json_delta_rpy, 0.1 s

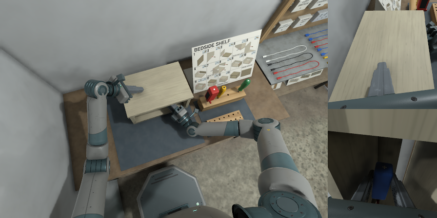R 641 -130 966, 90 42 13, 10 9 -99, 41. L 676 -25 1043, 18 -64 -75, -97 -26 -1, 0. Base. Camera 266 -16 1810, 33 -11 -94, -31 -95 0

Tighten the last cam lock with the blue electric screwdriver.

{"right": {"position": {"x": 0.0, "y": 0.4, "z": 0.4}, "rotation": {"roll": -0.1, "pitch": 0.1, "yaw": 0.1}, "grip": 0.25}}
